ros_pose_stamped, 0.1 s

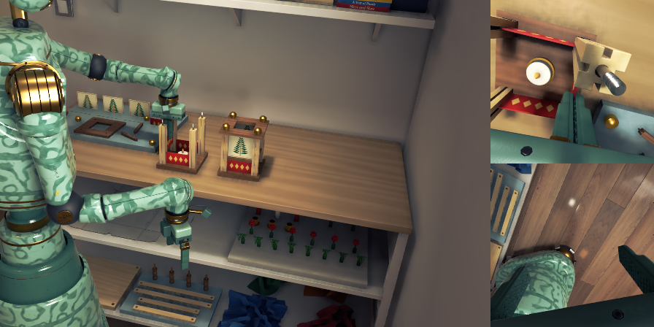R 370 -297 722, 0 0 -100, 0 -100 0, 110. L 506 157 882, 0 0 -100, -78 63 0, 1. Base. Camera -17 -1366 1625, 43 77 -47, 89 -46 6
right_pose: {position: {x: 0.3704, y: -0.2969, z: 0.7215}, orientation: {x: -1.000, y: 0.000, z: 0.000, w: 0.000}}
right_gripper: {position: 0.1100}
left_pose: {position: {x: 0.5064, y: 0.1572, z: 0.8821}, orientation: {x: 0.432, y: -0.902, z: -0.001, w: 0.001}}
left_gripper: {position: 0.0012}
base: {forward: 0.0000, left: 0.0000, turn_left: 0.000}

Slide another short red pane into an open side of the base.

right_pose: {position: {x: 0.3704, y: -0.2967, z: 0.7216}, orientation: {x: -1.000, y: 0.000, z: 0.000, w: 0.000}}
left_pose: {position: {x: 0.5067, y: 0.1572, z: 0.8576}, orientation: {x: 0.432, y: -0.902, z: 0.000, w: 0.000}}
left_gripper: {position: 0.0002}
